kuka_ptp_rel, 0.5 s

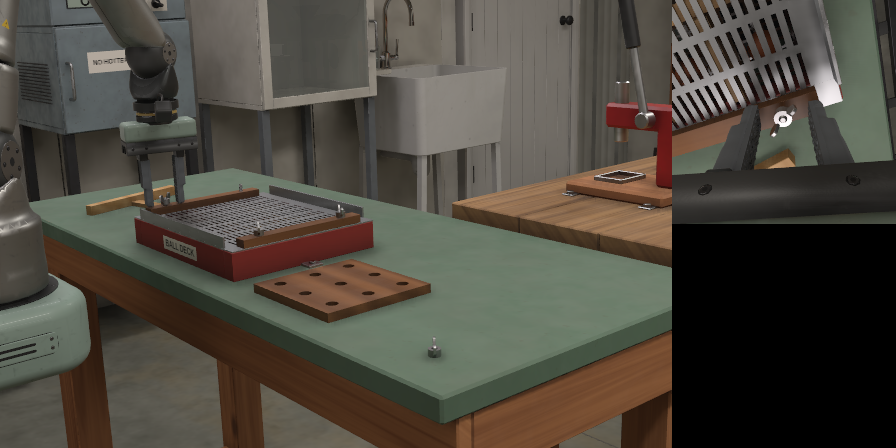R joints -43 17 -15 125 6 39 129, 385 198 68, 0 0 -100, -97 25 0, 38. Torso joints 505. Base. Camera -276 -1129 369, 58 78 -24, 79 -61 -5

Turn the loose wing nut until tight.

PTP_REL {A1 11.37, A2 -0.41, A3 12.71, A4 0.03, A5 -5.55, A6 -0.17, A7 -59.13}
